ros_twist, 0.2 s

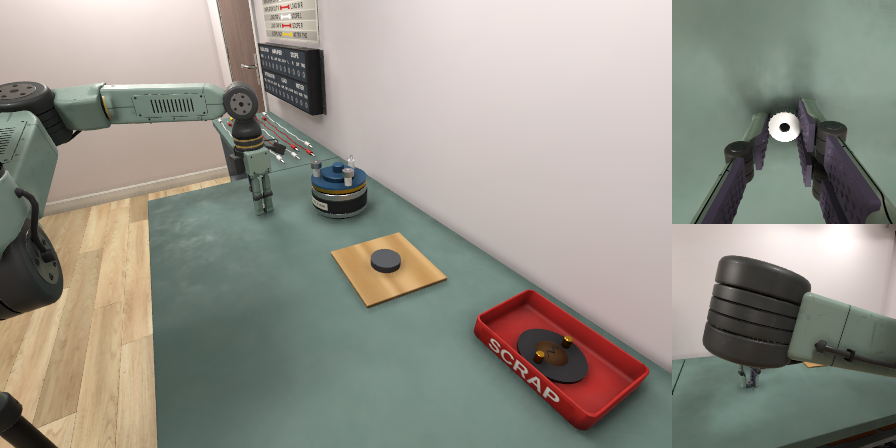R 670 178 20, 0 1 -100, -13 -99 -1, 23. Base. Camera 319 -465 403, 58 61 -54, 71 -70 -4

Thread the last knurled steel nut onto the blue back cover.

twist: {linear: {x: 0.002, y: 0.000, z: 0.095}, angular: {x: 0.00, y: 0.00, z: 0.00}}
gripper: {position: 0.018}
cmd_vel: {linear: {x: 0.000, y: 0.000}, angular: {z: 0.00}}
